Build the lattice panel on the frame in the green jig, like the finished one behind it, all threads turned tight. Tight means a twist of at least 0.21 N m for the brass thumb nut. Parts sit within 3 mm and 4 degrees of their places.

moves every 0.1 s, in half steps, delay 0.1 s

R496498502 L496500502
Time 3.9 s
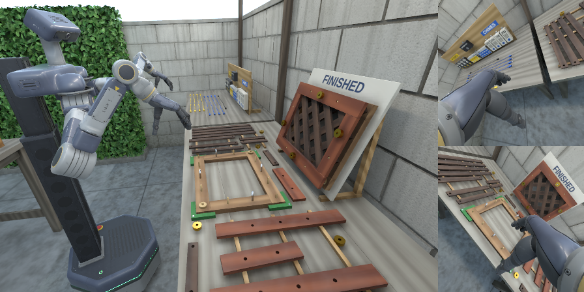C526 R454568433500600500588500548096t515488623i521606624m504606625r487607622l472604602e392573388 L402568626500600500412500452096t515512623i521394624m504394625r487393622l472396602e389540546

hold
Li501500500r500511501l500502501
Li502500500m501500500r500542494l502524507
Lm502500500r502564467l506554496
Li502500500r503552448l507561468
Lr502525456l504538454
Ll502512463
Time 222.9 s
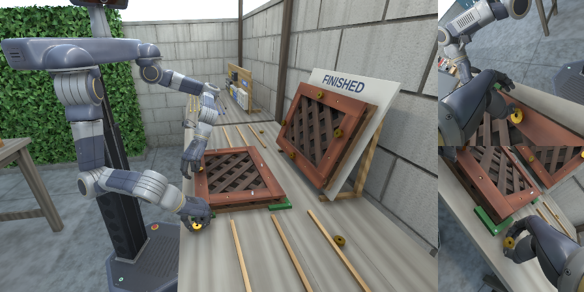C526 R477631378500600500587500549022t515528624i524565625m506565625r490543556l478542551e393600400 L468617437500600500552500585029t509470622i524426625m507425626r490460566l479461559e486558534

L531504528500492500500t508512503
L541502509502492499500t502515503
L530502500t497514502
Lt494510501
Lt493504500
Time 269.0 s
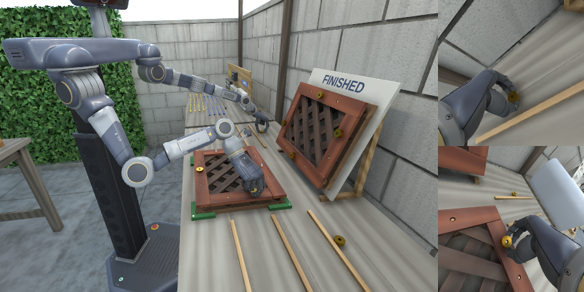C526 R525618404500600500571500430018t510530623i525568625m505558622r491539559l479539553e434588395 L566631575500600500401500488022t515472624i524435625m506435625r490457556l478458551e466552570

Rt503492501i499506500m501513502r500500502l500500503
Rt505491501i499503500m501515502r499501505
Rt504494501m501512502l501499503
Rm500504501r500500503l500500502
R497498497500494500500r500500502
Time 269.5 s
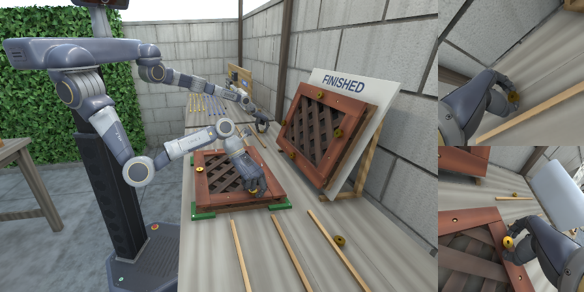C526 R525618404501600500572500430038t514521624i524573625m506574625r490540563l479539556e434588395 L566631576500600500401500488022t515472624i524435625m506435625r490457556l478458551e466552570

R497500499500464500500m500498500r500500502l500500502e484504478
R498500501500434500500r500500502
R497500499500416500500l501500502
R497498499502412499500
R498498496502426499500
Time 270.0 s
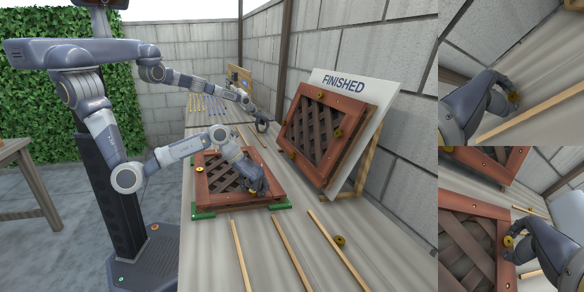C526 R525618404500600500597500475037t514521624i524573625m506573625r490540566l479539559e428589389 L566631575500600500401500488022t515472624i524435625m506435625r490457556l478458551e466552570

R498498496499444498500
R497498499499466498500
R497498499502484499500
hold
R498498496500500500500
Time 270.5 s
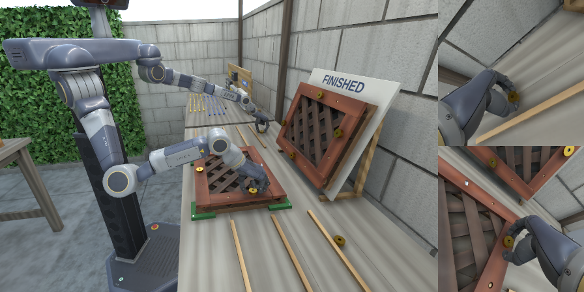C526 R525618404500600500599500512037t514521624i524573625m506573625r490540566l479539559e426588384 L566631576500600500401500488022t515472624i524435625m506435625r490457556l478458551e466552570

R497500499
R497500499
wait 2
R498498501t501505500i500495500m500496500
R499498503
Ri500495500m500496500
Rt500504500i500495500m500496500
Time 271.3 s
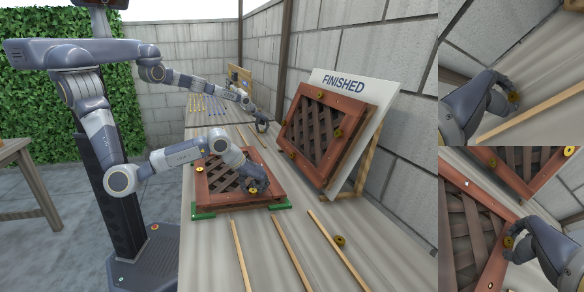C526 R525618405500600500599500512031t515524624i524569625m506570625r490540566l479539559e426588384 L566631575500600500401500488022t515472624i524435625m506435625r490457556l478458551e466552570

Rt500504500i500499500m500496500
Rt500504500m500496500
R497500499t500504500m500501500
R497500499500504500500t500505499i499495499m500497499
R497500499500532500500t501518494i498488497m499491496r500501498l500501498e503500507
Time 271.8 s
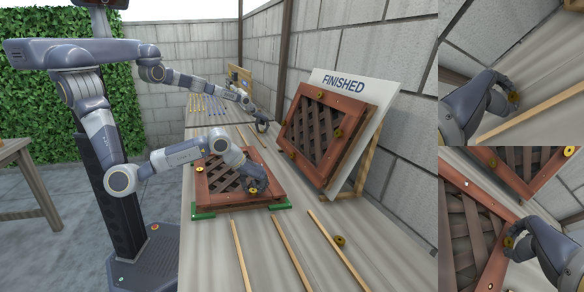C526 R526618405500600500599500512024t515528625i524568626m506567625r490540566l479539559e426588384 L566631576500600500401500488022t515472624i524435625m506435625r490457556l478458551e466552570

R497500497500562500500t503529489i498483495m499485494r500500497
R496498495500576500500t503523491i498486496m499489495l501500497
R495498493500578500500t506522492i498487496m500489496r500500497l501501498
R495498493500578500500t510525491i497487496m500487495r500500497l501501498
R496498495500574500500t512527489i496484495m500486495r500500497l500500498
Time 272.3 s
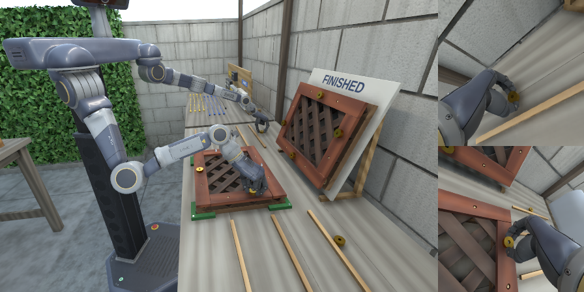C526 R525618405500600500592500460019t509532623i525565625m506565624r490540563l479540556e429589390 L566631576500600500401500488022t515472624i524435625m506435625r490457556l478458551e466552570

R497498497500548500500t514528488i495482494m500487495r500500497l500500498
Rt513529488i496479493l500500498
R502496504t513528488i496477492m500496499r500501497l500501498
hold
Rt511521492i497482494m500499500
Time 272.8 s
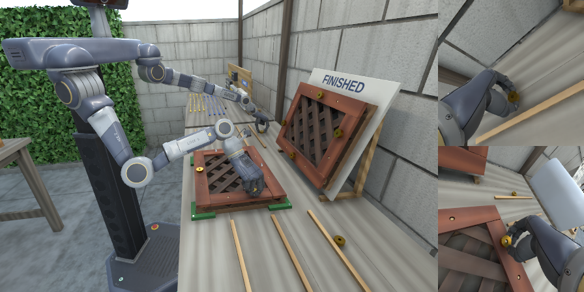C526 R524618403500600500571500430008t509536622i524566626m506554621r490540558l479540553e434588394 L566631575500600500401500488022t515472624i524435625m506435625r490457556l478458551e466552570

Rt504507498i500494498r500500501
Rt500499500i501501500m500501500l500499501
Rt501498500i500502500m500502500r500499501
Rt501497500i499503500m500504500
Rt501496500i499504500m500505500
Rt505488501i500508499m501515502r500500502l500500502
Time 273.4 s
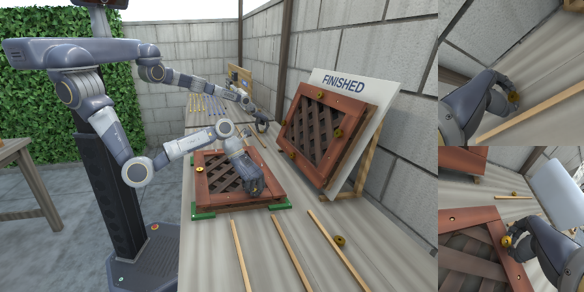C526 R525618403500600500571500430013t507534622i524568626m506555621r491540559l478540553e434588394 L566631575500600500401500488022t515472624i524435625m506435625r490457556l478458551e466552570

Rt507486502i500505500m501519504l501498503
Rt507489502i500501500m501519504r499501505l501499505
Rt503496501m500507502r500500504
R497498499t501500500m500499500r500501503
R498498501t500502500r500500502l500500501
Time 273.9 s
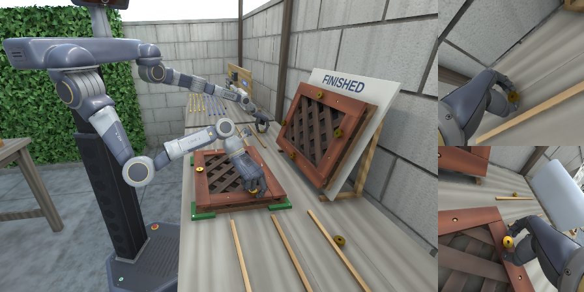C526 R525618404500600500572500430041t515519624i524573626m507577625r490540563l479539558e434588395 L566631576500600500401500488022t515472624i524435625m506435625r490457556l478458551e466552570

R502498504r500500502l500500501
hold
hold
hold
R494482481500512500500t500498500i500502500m500501500 L497484497
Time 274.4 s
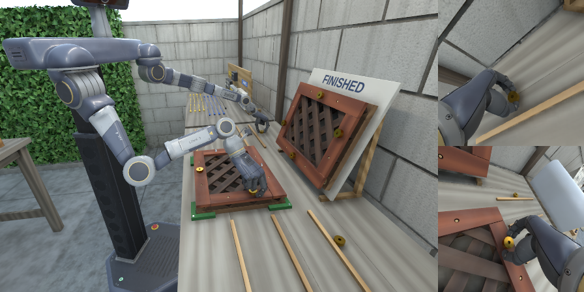C526 R526618405500600500572500431037t515521624i524573626m507573625r490540566l479539559e435587395 L566631576500600500401500488022t515472624i524435625m506435625r490457556l478458551e466552570

R488464462500526500500 L497470497
R482456432500544500500e520482485 L497452499
R475460404500562500500e523478482 L497434499t501489497i499508498
R473476390500572500500e522478486 L497418497t501487496
R471492386500576500500e523476488 L497414497t501486496i499509498m500504499
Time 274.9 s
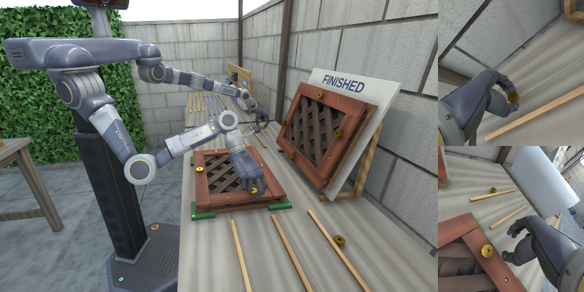C526 R522609391501600500546500411040t515519624i524575626m507574625r491540566l479539559e438584392 L566621576500600500401500488022t515472624i524435625m506435625r490457556l478458551e464546574

R470498389500576500500e525472487 L497430499t502486496
R472500399499568503500e527470486 L497454499i498510497m500505498
R480500426499550503500 L497478499
R487498453500532500500
R492498477499516498500 L497496499
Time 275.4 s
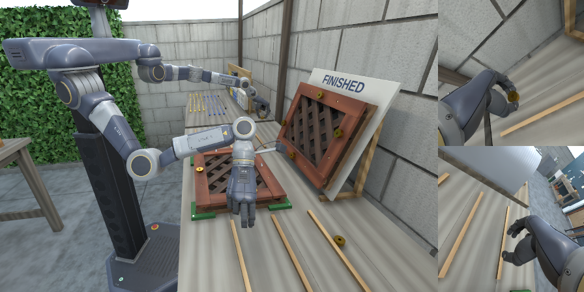C526 R516608363500600501483501402040t515519624i524575626m507574625r491540566l479539559e444578388 L566606575500600500401500488021t515471624i523435626m506435625r490457556l478458551e463538577

hold
hold
R497500499
hold
hold
B502498503
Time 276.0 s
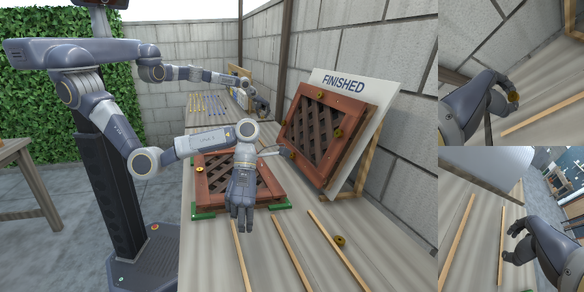C526 R515608360501600500476500403040t515519624i524575626m507574625r491540566l479539559e445577388 L566606576500600500401500488021t515471624i523435626m506435625r490457556l478458551e463538577

B507491510
B516481520
B524471530
B531464538
B536458544
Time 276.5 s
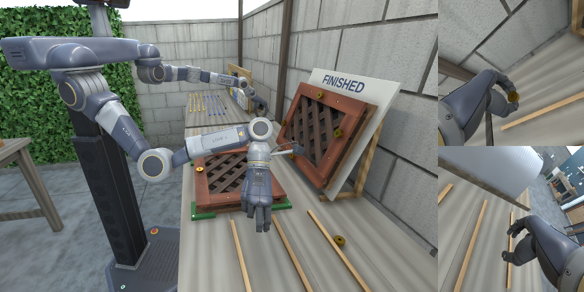C526 R528608359501600500483500401040t515519624i524575626m507574625r491540566l479539559e454577382 L563606577500600500402500481021t515471624i523435626m506435625r490457556l478458551e461537572

B539455548
B540454549
B539455549
B537458546
B533463541
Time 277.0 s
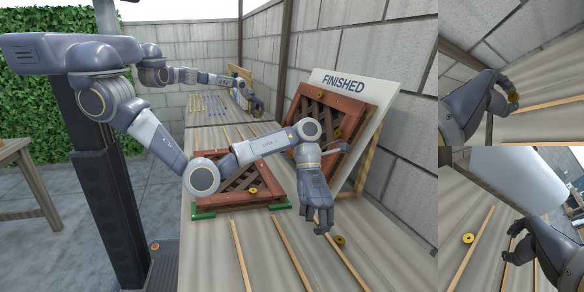C526 R563609358500600500502500400040t515519624i524575626m507574625r491540566l479539559e485577368 L557606579500600500407500463021t515471624i523435626m506435625r490457556l478458551e457538556

B527469533
B519477525
B511486515
hold
hold
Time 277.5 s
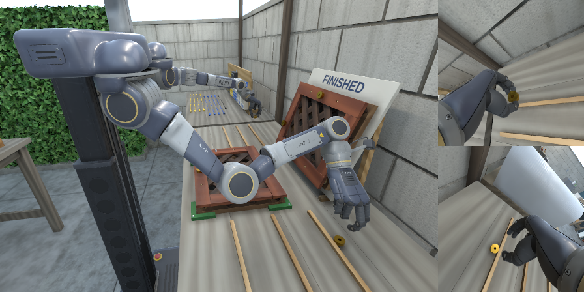C526 R582609360500600501511501401040t515519624i524575626m507574625r491540566l479539559e506577362 L554606579500600500411500454021t515471624i523435626m506435625r490457556l478458551e456537546

hold
L499500498
hold
hold
hold
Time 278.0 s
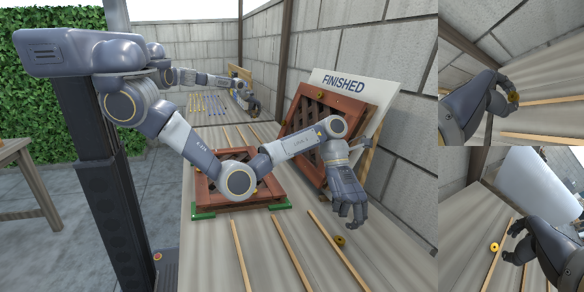C526 R581608361500600500511500401040t515519624i524575626m507574625r491540566l479539559e506577362 L554606580500600500411500454021t515471624i523435626m506435625r490457556l478458551e456538546

hold
hold
hold
R499518498
R501540497
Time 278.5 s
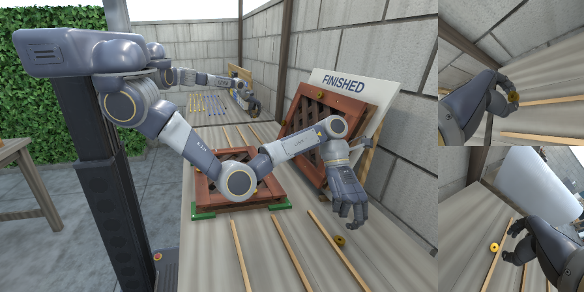C526 R581609361501600500511500401040t515519624i524575626m507574625r491540566l479539559e506577362 L554606580500600500411500454021t515471624i523435626m506435625r490457556l478458551e456538546

R501556497
R501564497500498500500
R499564498
R499556498
R499542498
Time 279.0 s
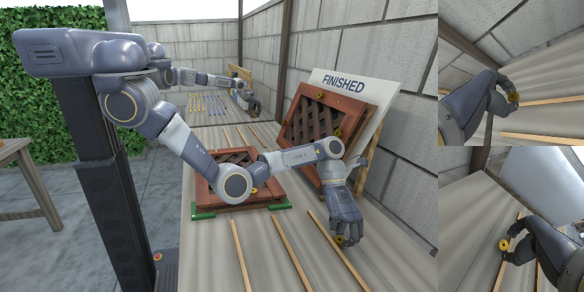C526 R582625361500600500512500401040t515519624i524575626m507574625r491540566l479539559e504579364 L554606580500600500411500454021t515471624i523435626m506435625r490457556l478458551e456538546

R497530499
R497514499
hold
R498498496
hold
hold
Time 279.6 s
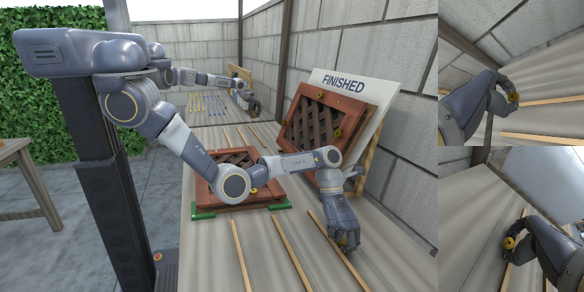C526 R582631361500600500512500401040t515519624i524575626m507574625r491540566l479539559e503580364 L554606580500600500411500454021t515471624i523435626m506435625r490457556l478458551e456538546

hold
Rt500509500i500494500m500492500
Rt500510500m500490500
Rt500505500i500494500m500496500
Rt500504500i500494500m500496500 Lt503486496i499510497
Rt500503499i500497499m499499499
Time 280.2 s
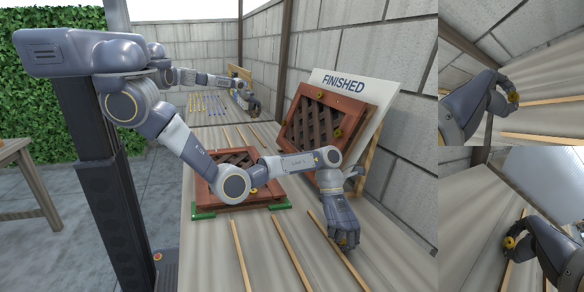C526 R582631361500600500512500401026t515526624i524568626m507567625r491540566l479539559e503580364 L554606580500600500411500454021t515471624i523435626m506435625r490457556l478458551e456538546

Rt501508498i500496499m499496499r500500498l500501498
Rt501508498r500500497l501500497
Rt501509498i499495499m500496499l501500497
R497498499r500500497l501500497
Ri499494499m500495499r500500497
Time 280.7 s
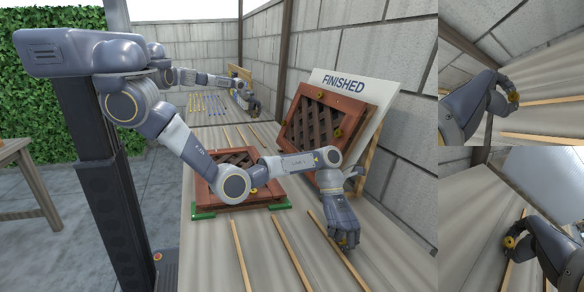C526 R582631361500600500512500401022t515529624i524567625m506565625r491540563l479539556e503580364 L554606580500600500411500454021t516471624i524435626m506435625r490457556l478458551e456538546

Rt500509498l500500498
Rt500510498r499500497l500500498
Ri499494498l500500498
R499492498r500501497l500501498 L493498490500504500500
R499480498t501510497r500501498 L484498478500508500500
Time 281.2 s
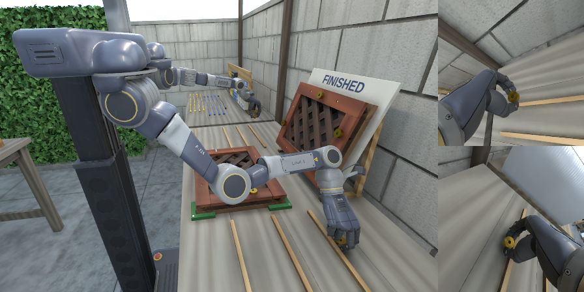C526 R582631361500600500512500401022t514529624i524566625m506565625r490540559l479539553e503580364 L554606580500600500411500455021t516471624i524435626m506435625r490457556l478458551e456538546

R497462497 L469498457500518500500
R497442497 L451498432500530500500
R493426505500494500500r500501499l500501499 L439500413500538500500e425502508
R488418518500484500500t502513497i499493498m500494498 L433500403500542500500e424502504
R479434542500468500500 L431500399500544500500e426508499
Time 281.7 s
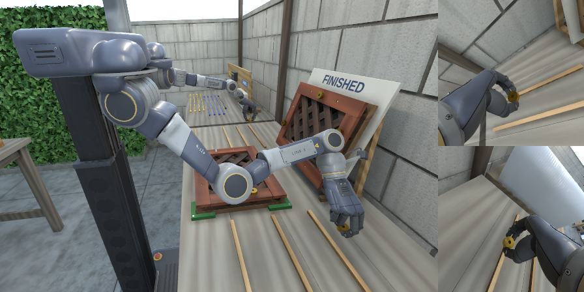C526 R582616362500600500516500401022t514529624i524566625m506565625r490541557l479541552e504579363 L542606563500600501402500479021t516471624i524435626m506435625r490457556l478458551e442538548

R468462568500448500500i499492498r499501499 L431500399498546501500e435512495
R461484586500434500500l500501500e464532491 L431502399498546501500e440512493
R456494595500428500500e459530491 L431502399498546501500e445512489
R454498598500426500500e461528495 L431500399498546501500e451512488
R455500599500424500500t501512497i499494498m500495498r500501500 L431502399501546502500e456508488
